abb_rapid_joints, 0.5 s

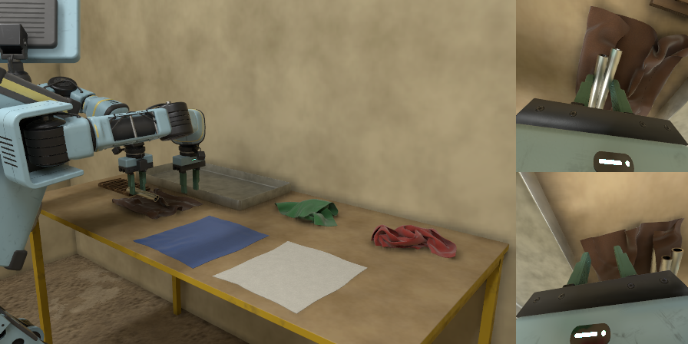R joints 122 14 -111 63 103 -75 -43, 619 -109 870, 0 0 -100, -100 0 0, 43. L joints 128 12 -115 92 101 -67 -15, 495 26 864, 0 0 -100, 100 1 0, 32. Torso joints 404. Base. Camera -471 -1357 1366, 73 63 -26, 65 -76 1
T_ROB_R: MoveAbsJ [121.7,14.0,-110.8,63.4,103.2,-74.8,-43.3], vmax, fine, tool0;
T_ROB_R: g_MoveTo 43.5;
T_ROB_L: MoveAbsJ [127.9,12.0,-115.3,91.6,100.9,-66.8,-14.7], vmax, fine, tool0;
T_ROB_L: g_MoveTo 32.3;
Set_torso [404.0];
Set_base [0.0,0.0,0.0];

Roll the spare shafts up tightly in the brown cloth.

T_ROB_R: MoveAbsJ [121.7,14.0,-110.8,63.5,103.2,-74.8,-43.2], vmax, fine, tool0;
T_ROB_L: MoveAbsJ [126.7,11.9,-116.5,93.4,99.2,-64.8,-12.4], vmax, fine, tool0;
T_ROB_L: g_MoveTo 26.6;
